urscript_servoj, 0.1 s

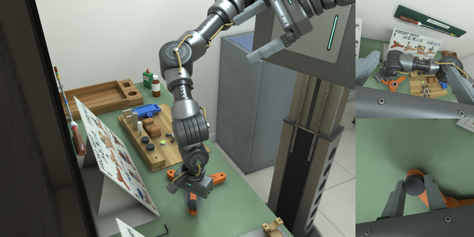R joints 72 2 -107 60 -66 -7 -43, 542 -67 48, -1 0 -100, 22 -98 0, 31. L joints 113 32 -70 129 -67 -9 -12, 482 27 590, 51 -65 -56, -57 -74 34, 110. Torso joints 920. Base. Camera 1062 406 843, -58 -59 -56, -71 71 -2
servoj([1.2597, 0.0360, -1.8685, 1.0531, -1.1580, -0.1151, -0.7497]) # right
rq_move(184) # right
servoj([1.9681, 0.5572, -1.2156, 2.2519, -1.1672, -0.1501, -0.2016]) # left
rq_move(0) # left
set_torso([0.920])
set_base([0.000, 0.000, 0.0000])

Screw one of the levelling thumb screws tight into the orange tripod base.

servoj([1.2055, 0.0503, -1.7380, 1.0215, -1.2239, -0.2061, -0.3044]) # right
rq_move(209) # right
set_base([0.000, 0.000, -0.0001])
